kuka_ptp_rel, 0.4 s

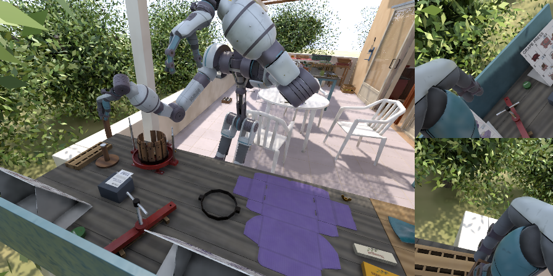R joints 54 9 -3 91 -32 -109 67, 802 -395 279, 21 -6 -98, 13 -99 9, 3, tips 21 45 153, 30 68 155, 6 70 154. L joints 101 42 -48 103 65 -109 47, 693 202 634, 0 0 -100, -100 0 0, 119, tips 21 14 152, 30 -130 154, 6 -130 154. Torso joints 541. Base. Camera 1172 732 743, -66 -57 -49, -67 74 4

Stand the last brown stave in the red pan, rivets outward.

R: PTP_REL {A1 -4.18, A2 -11.24, A3 4.82, A4 11.77, A5 -18.46, A6 -5.09, A7 -7.07}
R: GRIP(0.1)
L: PTP_REL {A1 -0.12, A2 0.13, A3 0.03, A4 -0.08, A5 0.02, A6 0.14, A7 -0.14}
